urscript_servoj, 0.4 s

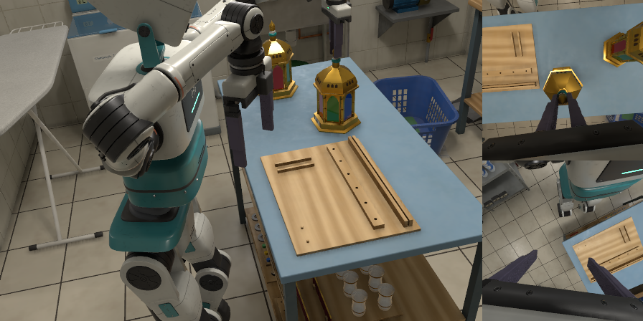R joints 155 48 -116 111 -43 100 -104, 320 -221 402, 0 0 -100, 32 95 0, 128. L joints 117 57 -109 62 -79 101 -156, 510 494 272, 0 0 -100, -36 93 0, 22. Torso joints 390. Base. Camera 453 -1087 982, -15 80 -58, 99 11 -10
servoj([2.7122, 0.8334, -2.0266, 1.9289, -0.7457, 1.7528, -1.8163]) # right
rq_move(0) # right
servoj([2.0426, 1.0017, -1.8972, 1.0838, -1.3850, 1.7584, -2.7186]) # left
rq_move(210) # left
set_torso([0.390])
set_base([0.000, 0.000, 0.0000])

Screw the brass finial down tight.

servoj([2.0412, 0.9985, -1.8969, 1.0805, -1.3858, 1.7592, -2.7225]) # left
rq_move(179) # left
set_base([0.000, 0.000, -0.0003])
